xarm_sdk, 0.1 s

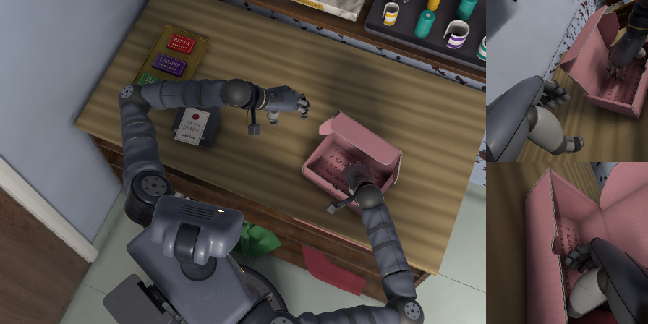R 569 -35 18, 18 -8 -98, 44 90 1, 62, tips 20 4 124, 20 81 125, 4 80 125, -12 81 121, -28 83 110. L 515 196 206, 15 -10 -98, -85 50 -18, 62, tips 15 -8 124, 21 -85 125, 4 -86 125, -13 -86 121, -28 -88 109. Base. Camera -53 -334 1749, 23 31 -92, 74 -67 -4
right.set_servo_cartesian([569.4, -35.0, 18.1, 179.4, 11.3, 154.1])
right.set_gripper_position(549)
right.move_thumb(19.6, 3.8, 124.2)
right.move_index(20.1, 81.1, 125.0)
right.move_middle(4.0, 80.5, 125.2)
right.move_ring(-12.5, 80.9, 121.3)
right.move_little(-27.6, 83.1, 109.6)
left.set_servo_cartesian([514.6, 195.9, 206.2, -169.6, -0.3, -120.6])
left.set_gripper_position(551)
left.move_thumb(14.8, -8.0, 124.2)
left.move_index(21.0, -85.0, 125.2)
left.move_middle(4.1, -85.5, 125.4)
left.move_ring(-12.9, -85.8, 121.2)
left.move_little(-28.0, -87.8, 109.5)
base.move(0.0, 0.0, 0.0)

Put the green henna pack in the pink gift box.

right.set_servo_cartesian([570.5, -40.2, 4.0, 179.5, 11.0, 154.2])
right.set_gripper_position(487)
right.move_thumb(15.5, 14.8, 125.2)
right.move_index(22.1, 87.7, 126.0)
right.move_middle(4.0, 79.9, 125.3)
right.move_ring(-12.5, 81.2, 121.5)
right.move_little(-26.9, 82.7, 109.6)
left.set_servo_cartesian([519.6, 195.7, 213.0, -169.8, -0.4, -120.6])
left.set_gripper_position(548)
left.move_index(20.9, -85.1, 125.2)
left.move_middle(4.2, -85.8, 125.3)
left.move_ring(-12.4, -85.7, 121.7)
left.move_little(-27.9, -87.8, 109.5)
base.move(0.1, 0.0, 0.0)
